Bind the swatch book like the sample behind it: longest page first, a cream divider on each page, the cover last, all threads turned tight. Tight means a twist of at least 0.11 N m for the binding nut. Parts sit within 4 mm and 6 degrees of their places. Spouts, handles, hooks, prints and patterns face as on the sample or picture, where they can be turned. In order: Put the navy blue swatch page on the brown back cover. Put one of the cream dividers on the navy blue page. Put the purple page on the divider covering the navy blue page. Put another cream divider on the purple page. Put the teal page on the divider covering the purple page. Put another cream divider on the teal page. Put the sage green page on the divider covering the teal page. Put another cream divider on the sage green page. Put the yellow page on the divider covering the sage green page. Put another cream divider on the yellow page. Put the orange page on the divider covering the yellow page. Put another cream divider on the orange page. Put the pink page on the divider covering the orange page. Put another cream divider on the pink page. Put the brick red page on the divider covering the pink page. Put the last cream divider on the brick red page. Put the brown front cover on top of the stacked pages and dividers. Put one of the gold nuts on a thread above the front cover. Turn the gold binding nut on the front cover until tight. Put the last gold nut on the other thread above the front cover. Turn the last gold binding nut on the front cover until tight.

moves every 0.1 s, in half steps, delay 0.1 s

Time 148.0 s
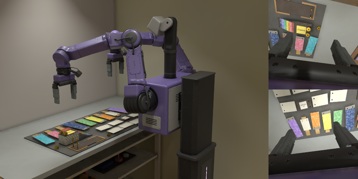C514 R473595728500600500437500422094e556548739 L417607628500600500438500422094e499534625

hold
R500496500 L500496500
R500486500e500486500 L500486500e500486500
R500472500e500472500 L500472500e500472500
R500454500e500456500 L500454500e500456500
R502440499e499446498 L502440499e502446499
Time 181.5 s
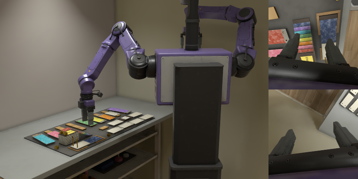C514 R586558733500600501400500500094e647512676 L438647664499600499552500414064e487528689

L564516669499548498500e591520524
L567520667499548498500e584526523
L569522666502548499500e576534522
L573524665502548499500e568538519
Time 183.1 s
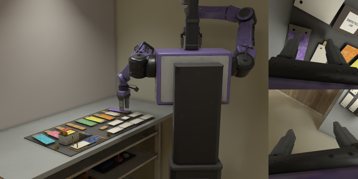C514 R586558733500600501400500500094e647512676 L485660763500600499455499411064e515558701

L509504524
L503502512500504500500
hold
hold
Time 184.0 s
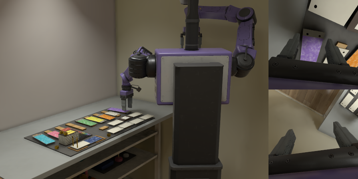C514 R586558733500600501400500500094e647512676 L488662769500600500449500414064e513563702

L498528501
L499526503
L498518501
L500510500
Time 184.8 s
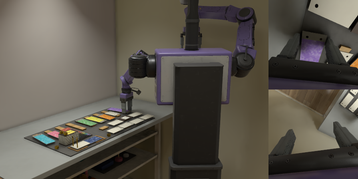C514 R586558733500600501400500500094e647512676 L488666769500600500449500414064e512568702

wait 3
L500500500500500500492
hold
hold
L500488500
L499476498
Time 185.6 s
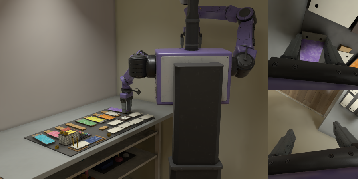C514 R586558733500600501400500500094e647512676 L488667769500600500449500414055e511568702

L499460498e518466496
L497452493500502500500
L488458475500508500500
L478468453500516500500
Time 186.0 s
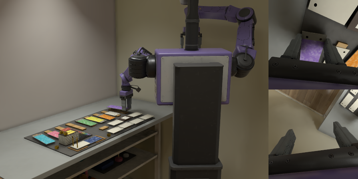C514 R586558733500600501400500500094e647512676 L487661769500600500448500414055e513564702

L462480418500530500500
L447486388500540500500
L433488361500550500500e505412482
L427490344498556501500
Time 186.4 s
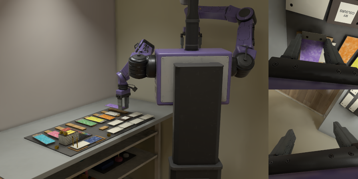C514 R586558733500600501400500500094e647512676 L481658757500600501436501423055e516553700

L424490337498560501500
L424490332498560501500
L426490332498560501500e435422471
L425490330498560501500e420428467
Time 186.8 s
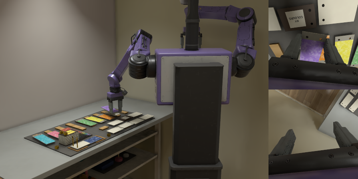C514 R586558733500600501400500500094e647512676 L469656732500600501415500447055e513539697

L427490331498560501500e407434462
L427490329498562501500e391436452
L429490330498562501500
L431490329498562501500
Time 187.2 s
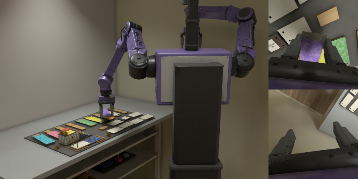C514 R586558733500600501400500500094e647512676 L457654706500600501403500477055e499528691

L435490327497562499500
L437490327497560499500
L437492327498560501500
L438492326498560501500
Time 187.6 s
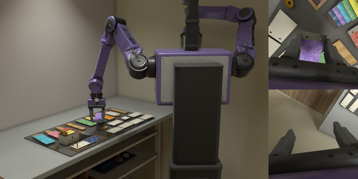C514 R586558733500600501400500500094e647512676 L447652679500600501400500509055e477519677

L438494326498562501500e405482368
L441494327498560501500e424490370
L444496334498558501500
L450498347498552501500
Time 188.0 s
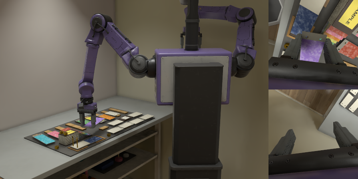C514 R586558733500600501400500500094e647512676 L437651653500600501409500541055e461515656

L459500375498542501500
L468500404498532501500e479506441
L478500439
L487500467498510501500
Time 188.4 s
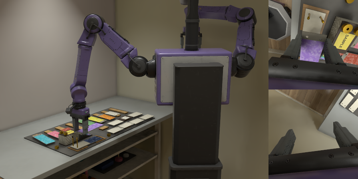C514 R586558733500600501400500500094e647512676 L431651634500600501420500560055e455515640

hold
L497500495498502501500
hold
L500498500
